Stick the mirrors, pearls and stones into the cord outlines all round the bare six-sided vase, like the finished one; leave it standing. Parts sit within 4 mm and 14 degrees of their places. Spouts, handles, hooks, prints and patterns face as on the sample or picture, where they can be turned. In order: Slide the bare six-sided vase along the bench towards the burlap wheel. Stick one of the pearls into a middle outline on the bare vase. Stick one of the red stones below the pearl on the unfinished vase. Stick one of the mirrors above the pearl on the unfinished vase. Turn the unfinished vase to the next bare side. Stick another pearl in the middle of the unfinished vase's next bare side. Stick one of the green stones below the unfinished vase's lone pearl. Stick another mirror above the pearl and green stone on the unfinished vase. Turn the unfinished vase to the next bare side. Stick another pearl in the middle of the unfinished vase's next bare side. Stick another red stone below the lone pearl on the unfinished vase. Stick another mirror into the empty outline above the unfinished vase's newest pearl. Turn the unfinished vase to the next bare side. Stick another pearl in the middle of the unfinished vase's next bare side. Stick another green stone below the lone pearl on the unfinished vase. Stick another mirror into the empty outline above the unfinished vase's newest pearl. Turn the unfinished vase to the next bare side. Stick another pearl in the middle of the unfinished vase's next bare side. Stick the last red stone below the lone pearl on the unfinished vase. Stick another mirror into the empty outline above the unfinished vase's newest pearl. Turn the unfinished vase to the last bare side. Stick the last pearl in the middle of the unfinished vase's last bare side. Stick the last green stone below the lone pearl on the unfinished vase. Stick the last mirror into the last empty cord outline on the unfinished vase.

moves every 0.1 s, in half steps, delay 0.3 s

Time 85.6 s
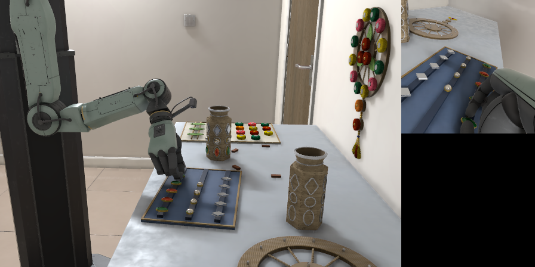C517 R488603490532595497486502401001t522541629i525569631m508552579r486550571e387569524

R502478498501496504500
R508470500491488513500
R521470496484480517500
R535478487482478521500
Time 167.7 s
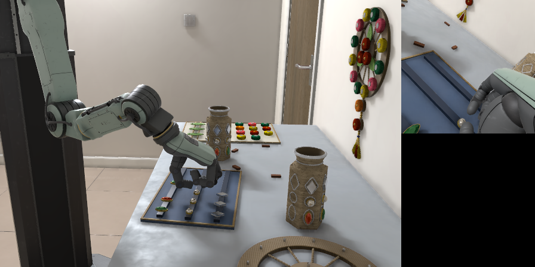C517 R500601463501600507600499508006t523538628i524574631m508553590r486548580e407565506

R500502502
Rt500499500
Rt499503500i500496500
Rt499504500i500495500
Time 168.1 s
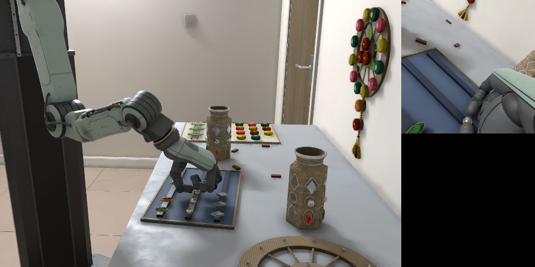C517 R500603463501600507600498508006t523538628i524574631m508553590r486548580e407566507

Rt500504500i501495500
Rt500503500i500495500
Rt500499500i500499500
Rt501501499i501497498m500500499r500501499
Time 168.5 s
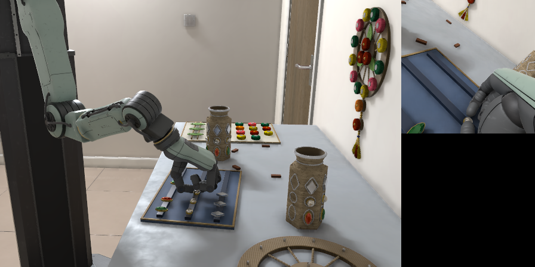C517 R500603463501600507600498508002t522540629i524570631m508553590r486548580e406566507

Rt501504498i501495497m500499496r500500496
Rt501505498i501495497
Rm500500496r500500496
R500500500t501506497i501493497m500500496r500500497
Rm500500496r500500497
Rm500500496r500501497
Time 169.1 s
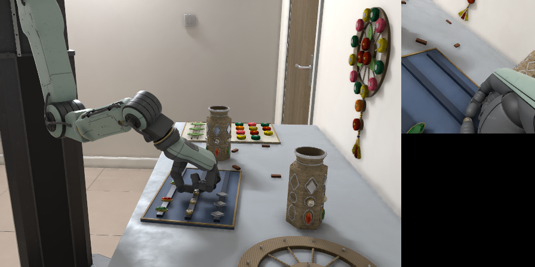C517 R500603463501600507600498508001t522540629i524570631m508552586r486548576e407566507

Rm500500496r500501497
R500500500498500508500m500500496r500501497
R502498500498500518500
R504492499498500520500m500501497r500501497
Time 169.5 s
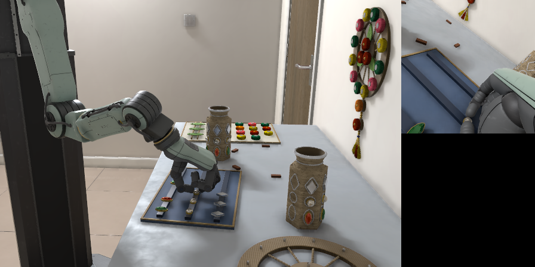C517 R500603463501600507600498508002t522540629i524569631m508552580r486549571e407565507

R502484498500500512500
R504476501493498507500
R509468504478494506500t500507497i501494497m500501499r500502499
R524468505470492506500
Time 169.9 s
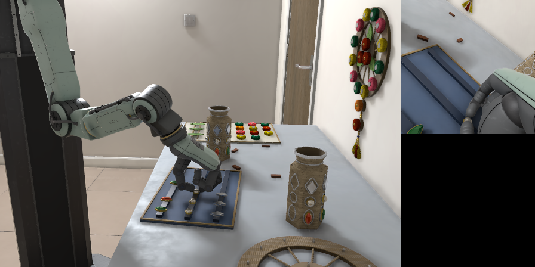C517 R500601463489599506599510508002t522540629i524569631m508553576r486550568e412564504

R542476502468490508500
R553484500468490508500
R557488499466490507500
R559490500466490507500
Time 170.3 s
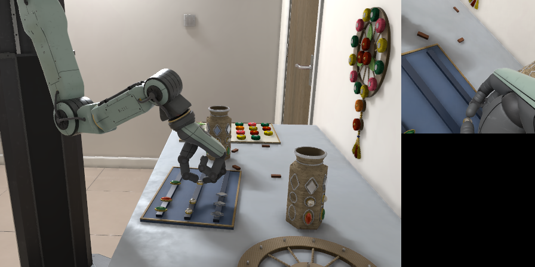C517 R505595463484598486598517511002t522540629i524569631m508554575r486552567e417563505

R559492500466490507500
R559492500466490507500
R559494500466490507500
R557494499466488507500
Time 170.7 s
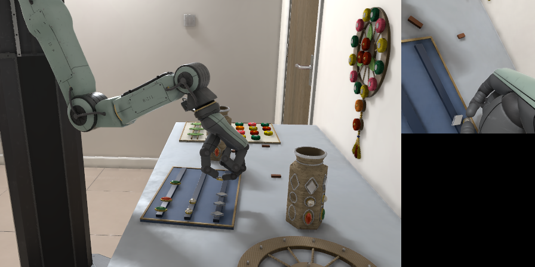C517 R518593461480590461596527512002t522540629i524569631m508554575r486552567e427559507

R557494499466488506500
R557494499466490506500
R558496497464490507500
R558496497466488507500
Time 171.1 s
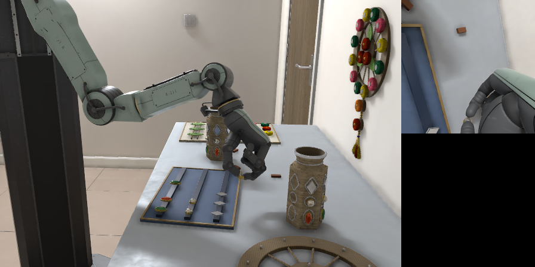C517 R533590460479573435592537511002t522540629i524569631m508554575r486552567e436555510

R558496497468488506500
R560496496468490506500
R563496492468490506500
R562498488468490506500
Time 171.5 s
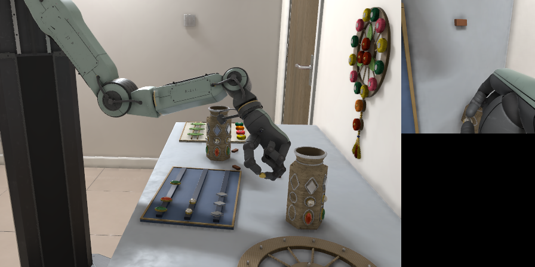C517 R544588459480555419589544508002t522540629i524569631m508554575r486552567e446550514

R552504486468490506500
R540508485468488506500
R528512483468488506500
R516516479470490506500
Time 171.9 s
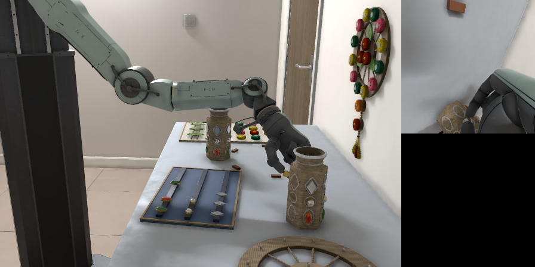C517 R557587456483532407586551502002t522540629i524569631m508554575r486552567e458540516

R507518477475492505500
R502516480481492504500
R500510490
hold
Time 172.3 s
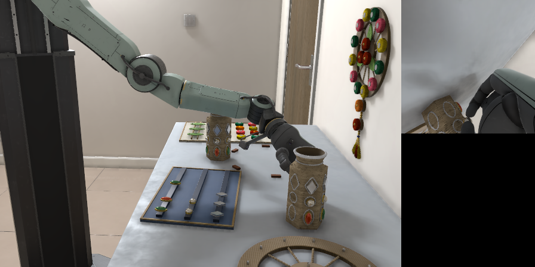C517 R562588452489509401584555496002t522540629i524569631m508554575r486552567e465532516

R498500498500500500500
hold
hold
R500500500
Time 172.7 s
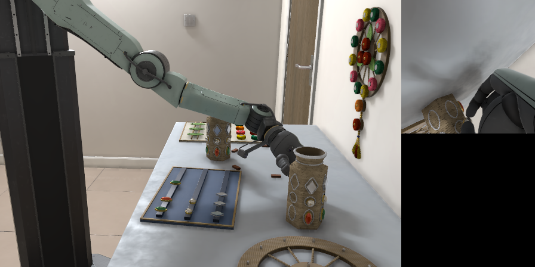C517 R562590450491505401583555496002t522540629i524569631m508554575r486552567e466531516

hold
R500500492
R498500479
R499502475
R500502480
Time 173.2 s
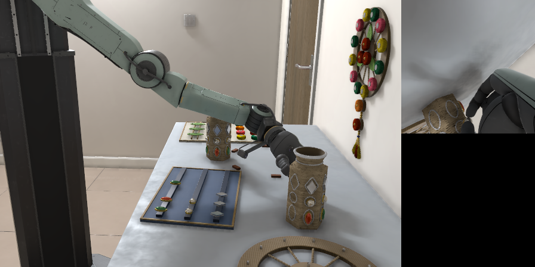C517 R562590449491505401583555496002t522540629i524569631m508554575r486552567e466531515

R501500486
R498500489
R499500494
R499500496
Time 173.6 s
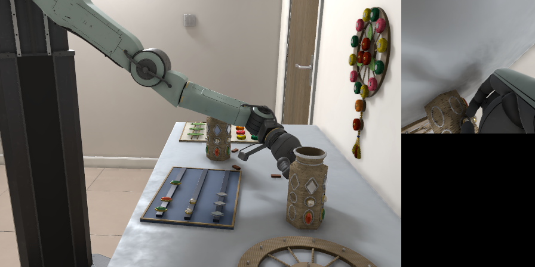C517 R562590445491505401583555496002t522540629i524569631m508554575r486552567e467529513

R499500496
Rt501506497i501495497
R500500498t500503499i500498499
Rt500499500i500501500
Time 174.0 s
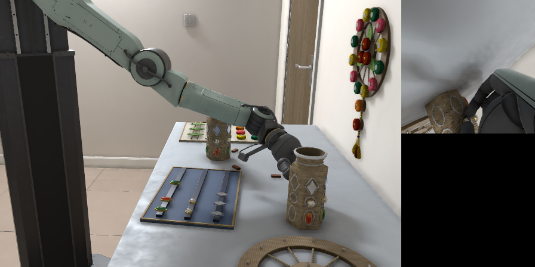C517 R562590444491505401583555496002t522540629i524569631m508554575r486552567e467529513

hold
Ri500501500
Rt500498500i499504500m500499503r500499503
Rt500499500m500499507r500497507
Rt501500500i500502500m500500507r500497508
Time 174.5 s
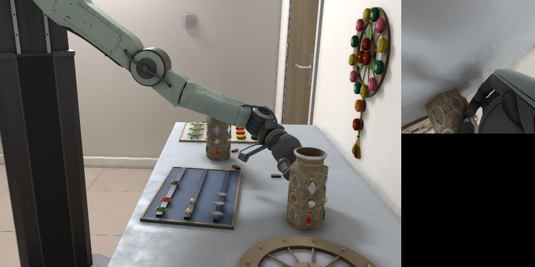C517 R562590444491505401583555496004t522539629i524570631m508554575r486552567e467529512

Rm500500507r500498508
Rm500500507
Rm500499506r500500503
Rm500500503r500500502
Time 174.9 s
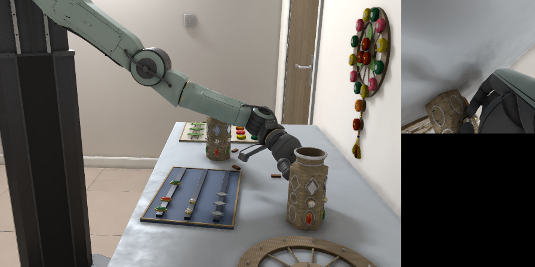C517 R562590444491505401583555496005t522539629i524573631m508553583r486549576e467529512

Rm500500501
Rt500499500i500501499
R500498512500502498500m500500501
R501498527503504495500
R502494539507512487500
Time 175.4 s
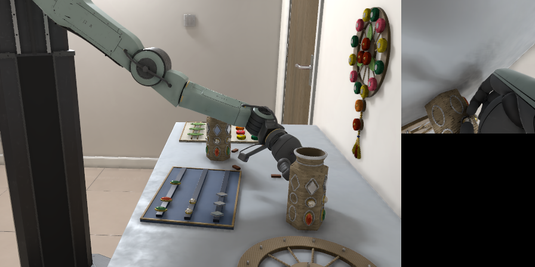C517 R562590444491505401583555496005t522539629i524573631m508553589r486548580e467529512

R504490544510518480500
R507486546513522476500
R502488543513524474500
R501486537514522472500e525464519
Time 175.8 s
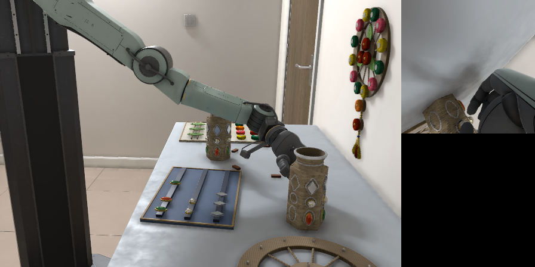C517 R562589453482513402588546490006t522538629i524574630m508552590r486548580e470526516

R494492531513522474500
R493490525511522476500e489514512
R486498520510518480500e476542509
R484498517510516482500e470544508
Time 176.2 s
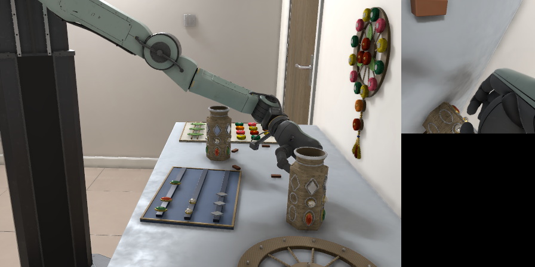C517 R562587460472525407593530480006t522538629i524574630m508552590r486548580e475518521

R478496518510518480500e468546508
R470496516511520478500
R462498515511522476500
R456500514511522476500
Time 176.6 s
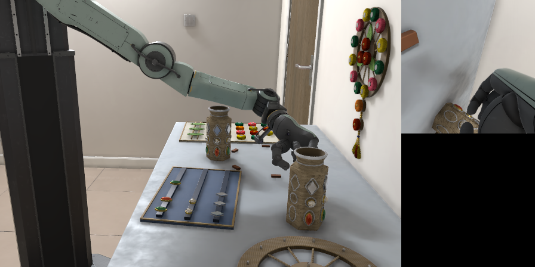C517 R558587465464538415593517469006t522538629i524574630m508552590r486548580e469528522

R453502511513522476500
R449504508513524474500
R448504506511524474500
R450504504511524476500
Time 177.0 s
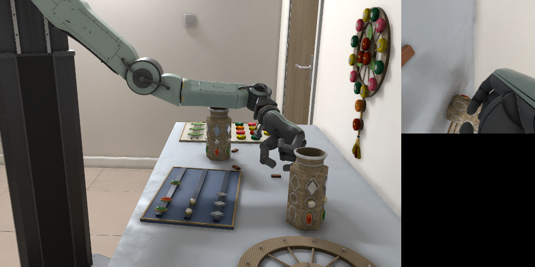C517 R549588469460553425589504455006t522538629i524574630m508552590r486548580e458540523

R452502505513524476500
R452502505513522474500
R450504504511522474500
R450504504511524476500
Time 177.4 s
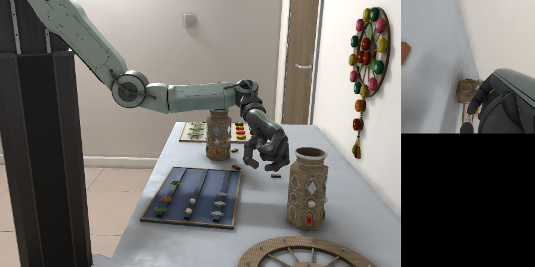C517 R538589471460568439579491439006t522538629i524574630m508552590r486548580e448549523

R450504504513524476500
R450504504513522476500
R450506504513522476500
R450504504513524476500
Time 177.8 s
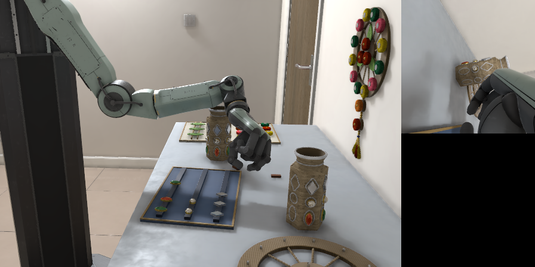C517 R527590472467581453565483426006t522538629i524574630m508552590r486548580e438555522

R448504504513524474500
R448506506511522474500
R448506506511522476500
R450506506513524476500
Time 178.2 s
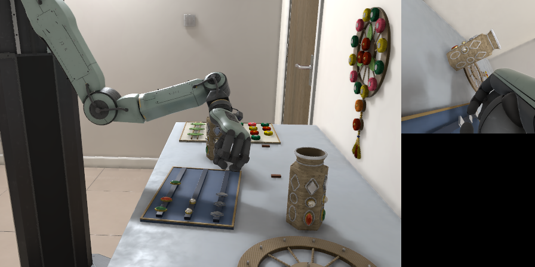C517 R516592474477591466547480414006t522538629i524574630m508552590r486548580e427561522

R450506504513524476500
R448506504513522474500
R446506506513522474500
R446508506513522476500
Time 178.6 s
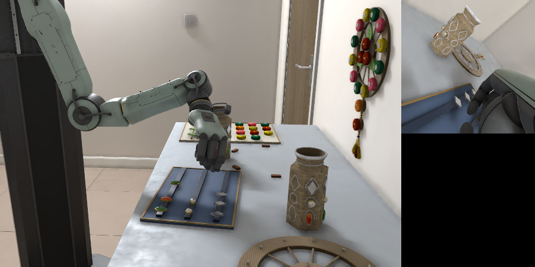C517 R505593476492597478527481406006t522538629i524574630m508552590r486548580e415565522

R448508506513522476500
R450508506513524474500
R448508506513524474500
R448508506513522476500
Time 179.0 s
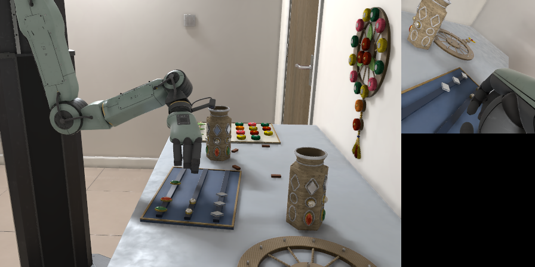C517 R494595478509599488508487401006t522538629i524574630m508552590r486548580e401568522

R452506507513520478500
R460506506510516480500
R477504504506510489500
R492502500503504496500
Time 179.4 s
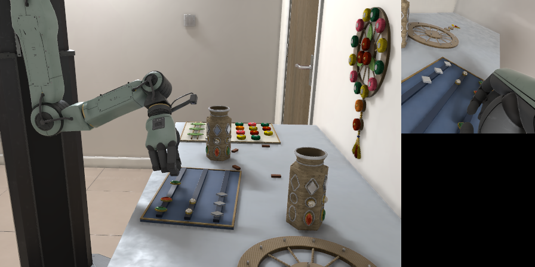C517 R483596480528596495488499401006t522538629i524574630m508552590r486548580e386569524

hold
hold
R511504496
R522510490
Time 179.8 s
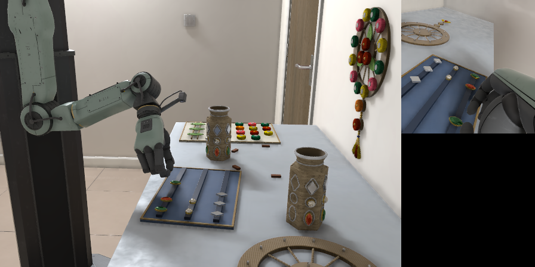C517 R481597480532595497485502401006t522538629i524574630m508552590r486548580e382569524

R525518489
R520524492
R509522496
R502516500
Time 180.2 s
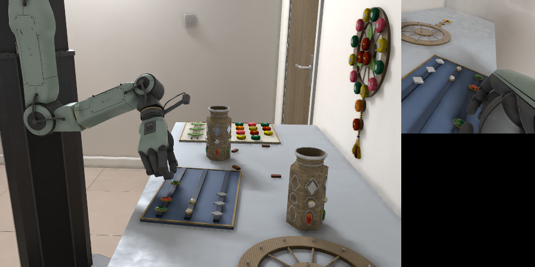C517 R485599478531595497485502401006t522538629i524574630m508552590r486548580e385569524

hold
R500502500
hold
Rt500504500i500497500
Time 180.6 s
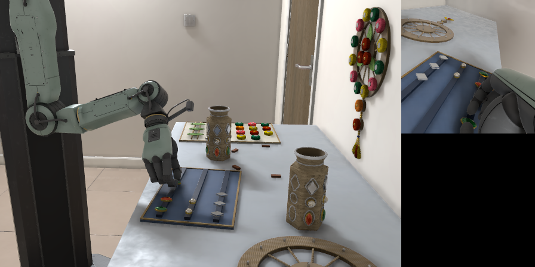C517 R486603478532595496485501401006t522538629i524574630m508552590r486548580e386569524

Rt500505500i500496501
Rt500505500i500496500
Rt500499500i501495500
Ri501495500
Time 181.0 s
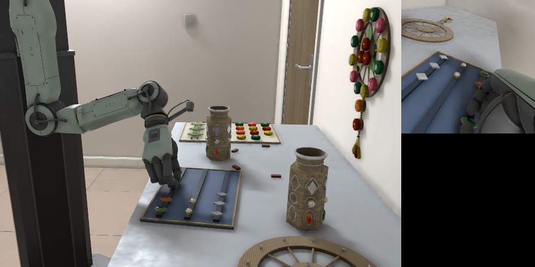C517 R486603478532595497485501401003t522541629i524572631m508552590r486548580e386569524

Rt500500499i500499499
Rt500503498i500498498m500500498r500500499
Rt501506497i501497497m500499496r500500496
Ri501496498
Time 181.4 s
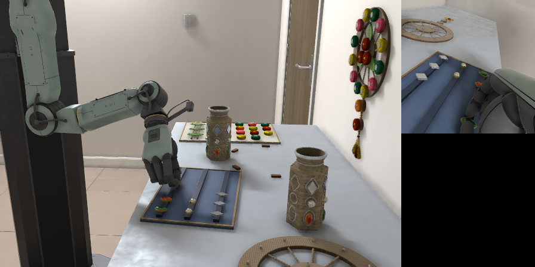C517 R486603478532595497485501401002t522540629i525569631m508552590r486548580e386569524

Ri501495498m500500496r500500496
Rt500506498m500500496r500500497
Rm500500496r500500497
Rm500500496r500501497
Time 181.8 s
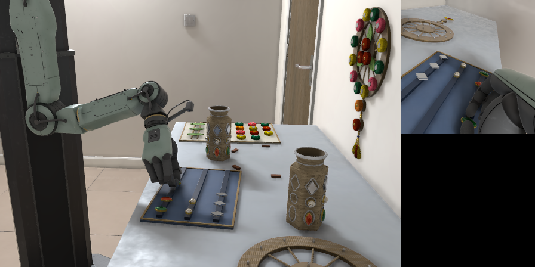C517 R486603478532595496485501401001t522541629i525569631m508552585r486549575e386569524

R498500500506500499500i501494497m500500496r500501497
R498498498517500497500t501506497m500500496r500501497
R499494496519500498500r500501497
R500486498513500498500m500501498
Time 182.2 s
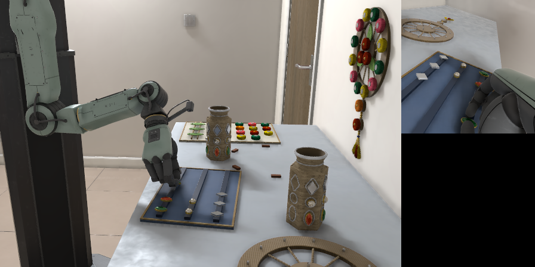C517 R486603478532595498485503401001t522541629i525569631m508552580r486549571e386569524

R504478501501496504500
R508472500489486512500m500502499r500501499
R519472496484480517500
R530478492482478521500
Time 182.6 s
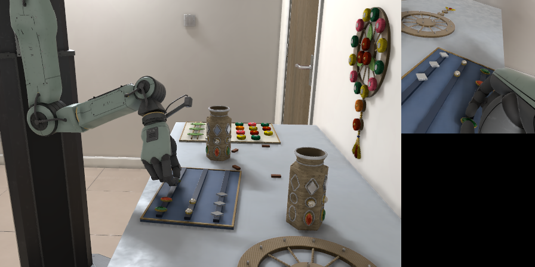C517 R486599478531595506487511401001t522541629i525569631m508553577r486550568e388569523

R541486488479476522500
R549492487480478520500
R552496486482478521500
R550498485482476521500
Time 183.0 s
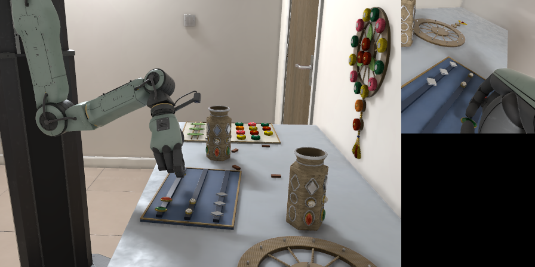C517 R492595476517599498502497400002t522541629i525569631m508554576r486551568e397568522

R550498485482476519500
R550498485480476518500
R549498487480478520500
R549498487480478520500
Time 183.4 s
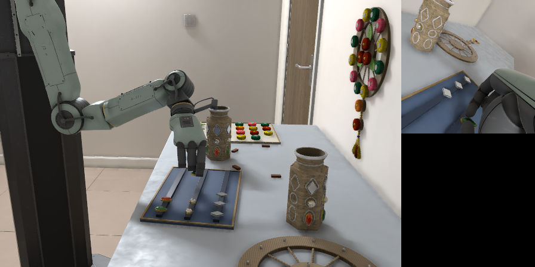C517 R502595472502599485521485403002t522541629i525569631m508554576r486551568e409567520

R547498487482476519500
R547500487482476519500
R548500485480476518500
R548500485480476520500
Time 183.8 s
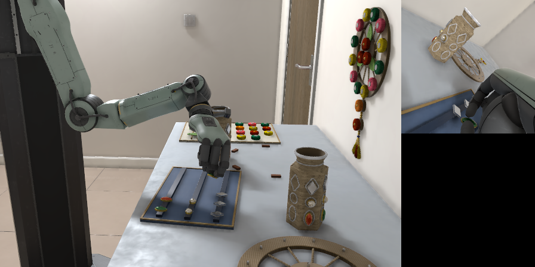C517 R513594468490595470541476412002t522541629i525569631m508554576r486551568e418564520

R547500487482478521500
R547500487482478519500
R548500485480476518500
R548500485480476518500
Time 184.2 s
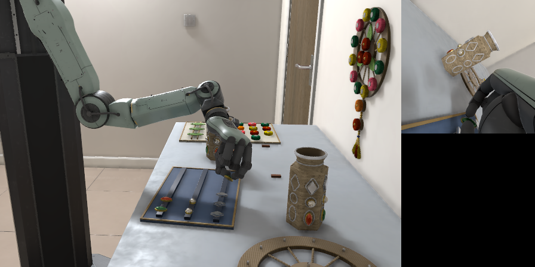C517 R523594464482587454559473424002t522541629i525569631m508554576r486551568e427561520

R550500485482476519500
R550502485482476519500
R548504483482476521500
R546504483482476521500
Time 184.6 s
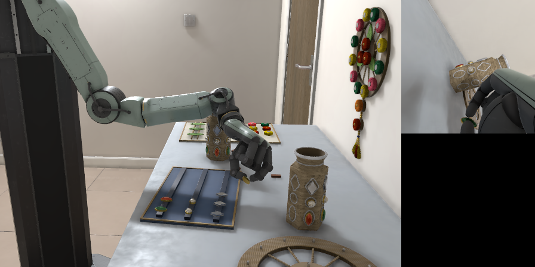C517 R534593461478576438576473440002t522541629i525569631m508554576r486551568e435557519

R546504485482476519500
R544508484482476519500
R542510484482476519500
R542510484482476519500
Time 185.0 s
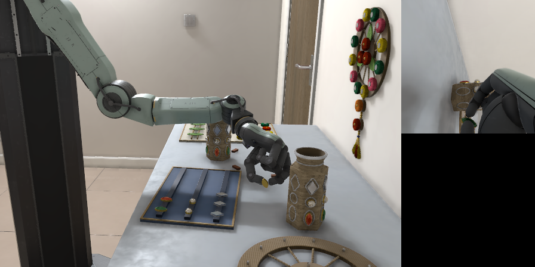C517 R545594456479562425589480459002t522541629i525569631m508554576r486551568e443552518

R540510483480476518500
R538512483482476519500
R536512485484478519500
R531510486485480515500
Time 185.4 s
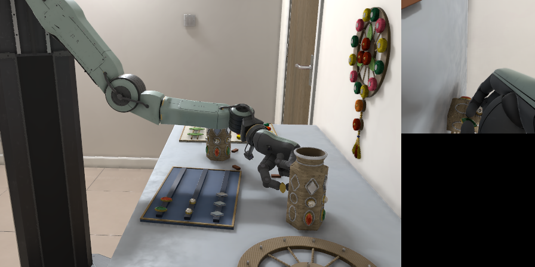C517 R554595452485547413597489478002t522541629i525569631m508554576r486551568e450547516

R520508490490486510500
R507504495497494505500
hold
R500500500
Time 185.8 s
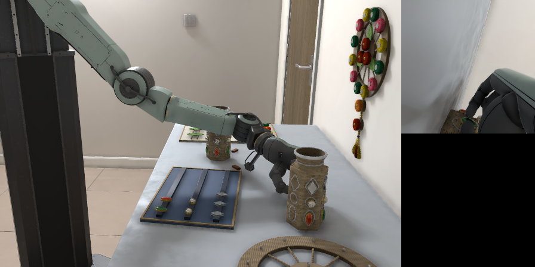C517 R561597449492535407600500492002t522541629i525569631m508554576r486551568e455542514

hold
hold
R500508490
R498514481
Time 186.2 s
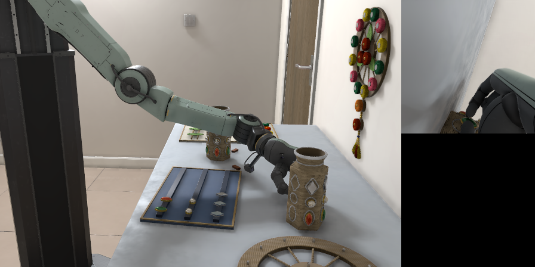C517 R562597449493535407600501493002t522541629i525569631m508554576r486551568e456542514

R498512477
R500506480
R499500485
R500500492
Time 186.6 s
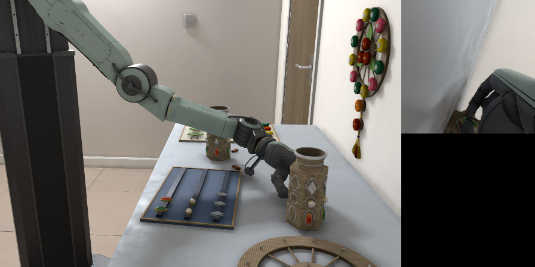C517 R562599446493535407600501493002t522541629i525569631m508554576r486551568e457540512

R499500496
R499500496
R501500496
Rt501505497i500496498
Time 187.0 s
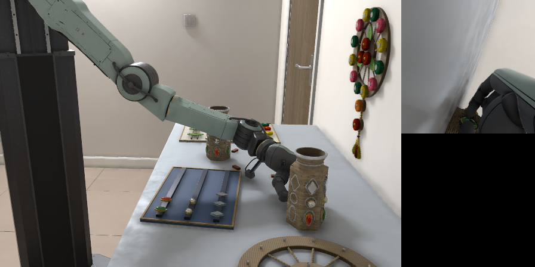C517 R561599444493536407600501493002t522541629i525569631m508554576r486551568e458539511

R498500498t500502499i500499499
Rt500499500i500501500
hold
Rt500498500i500501500
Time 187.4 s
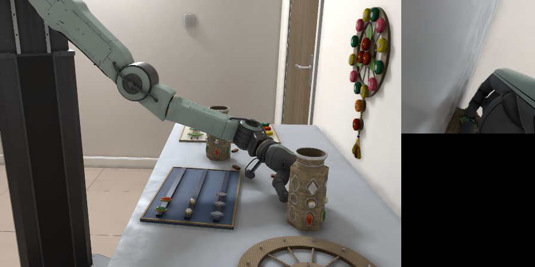C517 R562599443493536407600501493002t522541629i524569631m508554576r486551568e458539511

Rt500498500i500502500
Rt500498500
hold
Rt501500500i499502500m500499505r500498505
Rt500501500m500498509r500499506
Rm500498509r500499506
Rm500500507r500499506
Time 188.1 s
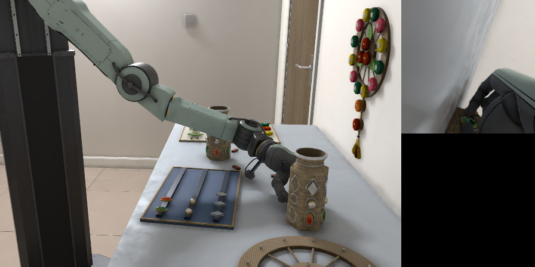C517 R561599443493536407600501493006t522538629i525572631m508554576r486551568e458539511

Rm500500503r500499505
R500500502t500499500i500501500m500500503r500499504
R498498512502500498500
R494496521505504495500
